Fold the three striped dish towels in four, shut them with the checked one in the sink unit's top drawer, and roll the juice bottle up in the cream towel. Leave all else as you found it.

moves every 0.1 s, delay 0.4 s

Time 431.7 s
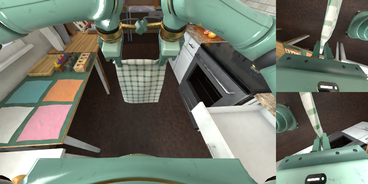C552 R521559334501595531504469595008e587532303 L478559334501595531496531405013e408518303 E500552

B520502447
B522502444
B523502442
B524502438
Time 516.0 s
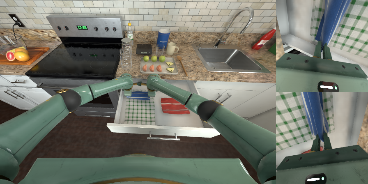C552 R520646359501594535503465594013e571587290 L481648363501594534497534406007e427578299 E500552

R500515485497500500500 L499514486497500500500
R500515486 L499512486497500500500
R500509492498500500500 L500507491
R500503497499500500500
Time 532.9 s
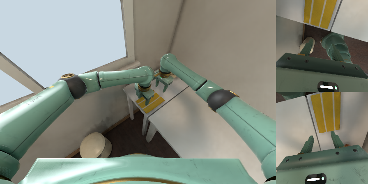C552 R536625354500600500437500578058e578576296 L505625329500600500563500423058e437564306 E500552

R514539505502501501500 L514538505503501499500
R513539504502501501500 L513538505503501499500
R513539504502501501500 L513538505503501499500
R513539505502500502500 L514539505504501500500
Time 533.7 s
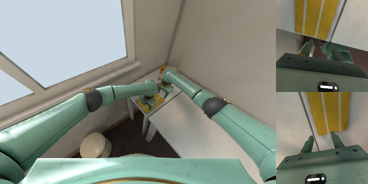C552 R545651358498600502438497579058e576583292 L514651333501600504562503422058e450576299 E500552

R499518501 L499518501502500500500
R501513501 L500513500
R500508501501501501500 L501508500
R500506500 L500506500
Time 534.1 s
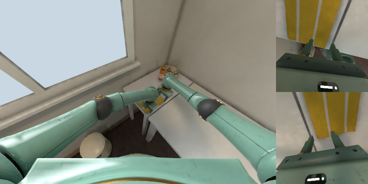C552 R547663359496600504439494579058e571585291 L516663334500600507561506421058e461580293 E500552

R499506499501500500488 L500506500501500500488
R498504502 L498504502501500501500
R497501504501500501479 L497501503501500501491
R496501505502500502500 L496502505502500501500
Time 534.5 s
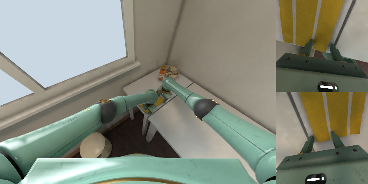C552 R547669359495600505439493579058e567585292 L516669335500600509561507421058e465582290 E500552

R497501504502500502490 L496502505502500502492
R497501504502500502500 L495502505502500502500
R496501505503500502493 L496501504502500502490
R496501505 L495502505502500501500
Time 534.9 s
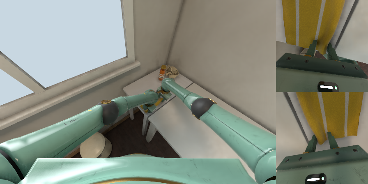C552 R546670361495600507439491579037e564585293 L516670336499599510561509422036e467582289 E500552

R497501504501500501492 L495502504502500501493
R497501504 L495502504
R498502503501500500493 L495502504500499500492
R497501505501500500493 L495502505500499500492
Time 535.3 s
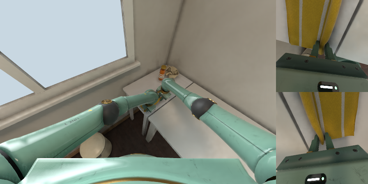C552 R545670362492599510439487578021e564585293 L515669338496599513561513422020e468582289 E500552

R497502505500500499500 L494503506500500500494
L495502504500500500494
hold
hold
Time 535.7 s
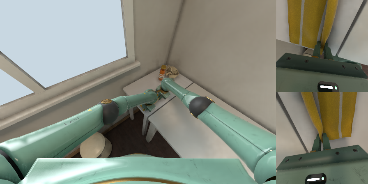C552 R543669364491599511439485578008e562584294 L513669339496599515561514422012e467582289 E500552

R501502500 L497504500499500501500
hold
hold
R501494501500499500497 L497496500500499500500
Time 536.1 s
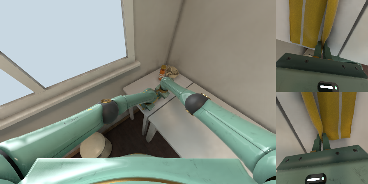C552 R542669365491599511439486578007e557581296 L513669341496599515561514422008e467581290 E500552

R501486501 L497488500500498500500
R501479501500499500500 L498482500500497500500
R501475499500498500500 L499476499e482491513
R501470499 L500471499500499500500
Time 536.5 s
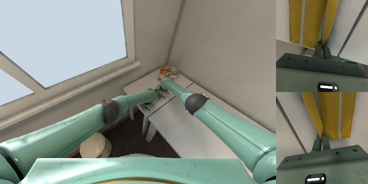C552 R542669365491599511439486578007e557581296 L513669341496599514561514422008e468581290 E500552

R501467499500500500506 L500468499
R501464500 L499464500
R500462499 L499462500499500500500
R499461497 L497463499
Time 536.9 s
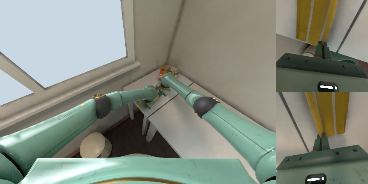C552 R542660365491599511437485577005e567584293 L512660340495599515563515424005e460579294 E500552

R497462495e515490502 L495464498
R494465490500504500500 L490466496499504501500
R492467486500509500500 L485467495499509502500
R489469482500511500500 L481469493500512503500
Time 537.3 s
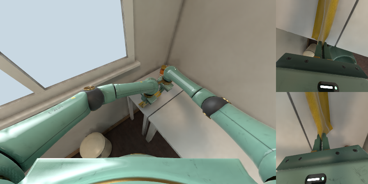C552 R542645365491599512438485577005e575582292 L512644340496599515564514424005e452574299 E500552

R487469480500512500500 L478471492500512503500e474482509
R487470478500512500500 L477472492499512503500
R486470478500512500500 L477471492499512503500
R486470478501512501500 L478471492499512503500
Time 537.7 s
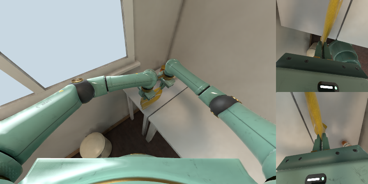C552 R540632362491599513443485581005e581580292 L508632339496599515558514420005e444568304 E500552

R485470476501512501500 L477471492500512503500
R483471475501513500500 L476472492500513502500
R481471473501515500500 L475473492500514501500
R479472472501515500500 L475474492501515501500
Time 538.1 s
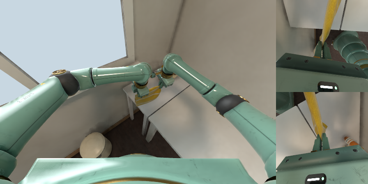C552 R534619353493599515458483589005e586578291 L499619336495599516543517411005e432560307 E500552

R479471471501516500500 L474473492501516501500
R479471470501516500500 L474472492501516501500
R480474472500514500500 L477475493501514501500
R488484482500509500500 L485484495500509501500
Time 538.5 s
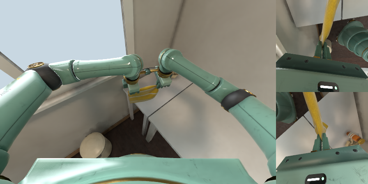C552 R526606341496598519479480596005e588572294 L488606332497598518522519404005e420553307 E500552

R496494493
R501499498
L501500500500500500500
hold
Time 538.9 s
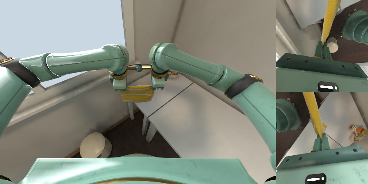C552 R518596331499598521498479598005e586560300 L478595330500598521502521402005e408547304 E500552

hold
hold
hold
L500500500
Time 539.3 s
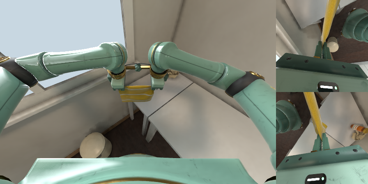C552 R517594329500598521501479598005e585558301 L477594329500598521499521402005e406546304 E500552

hold
hold
hold
hold
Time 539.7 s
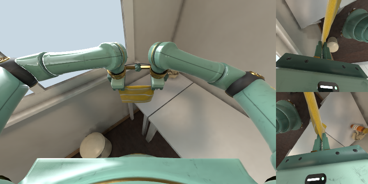C552 R517594329500598521501479598005e585558301 L477594329500598521499521402005e406546304 E500552

hold
hold
hold
hold
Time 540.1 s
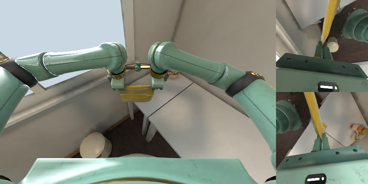C552 R517594329500598521501479598005e585558301 L477594329500598521499521402005e406547304 E500552

hold
hold
hold
hold
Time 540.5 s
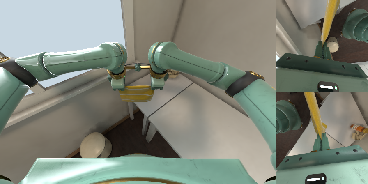C552 R517594329500598521501479598005e585558301 L477594329500598521499521402005e406547304 E500552

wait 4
B497500503
B489499509
B478497517
B467495525
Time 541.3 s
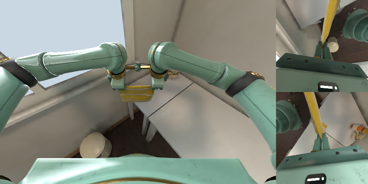C552 R517594329500598521501479598005e585558301 L477594329500598521499521402005e406547304 E500552

B459494532
B451492539
B444491544
B438490549
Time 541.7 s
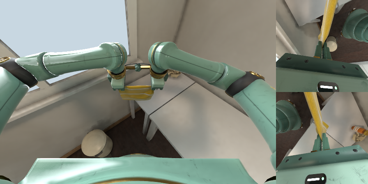C552 R517594329500598520501480598005e586558301 L477594329500598520499520402005e407546306 E500552

B435489552
B433489553
B432489553
B435489551
